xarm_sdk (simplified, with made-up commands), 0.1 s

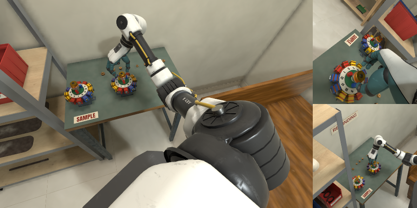R 539 -304 959, 0 0 -100, 34 94 0, 46, tips 15 17 124, 24 78 126, 6 77 126, -10 40 66, -21 39 60. Base. Head -45 55. Camera 54 -55 1456, 38 -40 -83, -71 -71 2
arm.set_servo_cartesian([539.3, -303.7, 958.8, 179.9, 0.2, 159.9])
arm.set_gripper_position(404)
arm.move_thumb(15.1, 16.9, 124.2)
arm.move_index(23.8, 77.6, 125.6)
arm.move_middle(6.1, 77.4, 125.6)
arm.move_ring(-9.7, 40.4, 66.3)
arm.move_little(-21.0, 38.8, 59.8)
base.move(0.0, 0.0, 0.0)
head.move(-44.9, 55.3)

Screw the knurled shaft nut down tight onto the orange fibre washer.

arm.set_servo_cartesian([539.4, -304.9, 948.0, 179.9, 0.1, 159.9])
arm.set_gripper_position(402)
arm.move_thumb(14.9, 17.0, 124.0)
arm.move_index(23.8, 77.9, 125.6)
arm.move_ring(-9.8, 40.4, 66.3)
arm.move_little(-20.8, 38.7, 59.8)
base.move(-0.1, 0.0, 0.0)
